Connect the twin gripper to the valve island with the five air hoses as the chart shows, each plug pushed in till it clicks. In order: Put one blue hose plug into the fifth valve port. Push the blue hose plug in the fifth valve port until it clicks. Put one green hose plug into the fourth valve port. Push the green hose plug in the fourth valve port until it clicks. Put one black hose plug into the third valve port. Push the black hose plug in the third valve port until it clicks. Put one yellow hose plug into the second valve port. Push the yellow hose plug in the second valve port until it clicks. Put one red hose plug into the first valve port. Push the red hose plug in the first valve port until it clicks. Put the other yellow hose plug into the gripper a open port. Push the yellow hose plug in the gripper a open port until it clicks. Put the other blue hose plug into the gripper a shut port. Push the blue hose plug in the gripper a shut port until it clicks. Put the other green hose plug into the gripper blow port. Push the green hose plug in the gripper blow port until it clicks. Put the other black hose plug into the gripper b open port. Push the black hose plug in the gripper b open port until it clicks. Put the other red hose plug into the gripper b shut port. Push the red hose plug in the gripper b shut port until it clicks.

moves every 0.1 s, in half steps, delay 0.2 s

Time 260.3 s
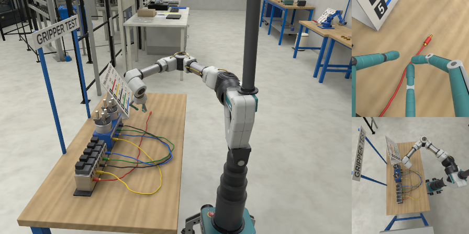C529 R451695632500579562600496505018t500471699i507504700m492505700e513621648

R539534556496528498500
R532528541497522499500
R520516523
R508506509500506500500
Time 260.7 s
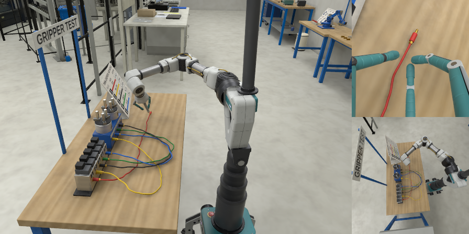C529 R458701641514580558599493486018t500471699i507504700m492505700e518623651

hold
R502498499
hold
hold
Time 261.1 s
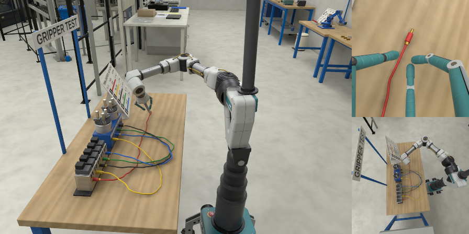C529 R459703644516581557598493481018t500471699i507504700m492505700e519624652

hold
R505506511
R507516529
R513530556
R517542575
R516550578
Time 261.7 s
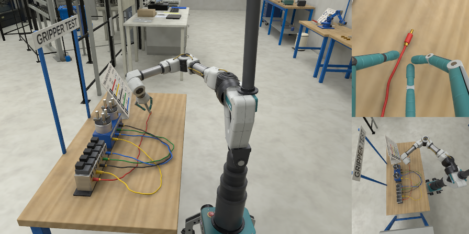C529 R460704645516581557598493482018t500471699i507504700m492505700e520625652

R514552572
R510550548500498500500
R506544527
R504536509
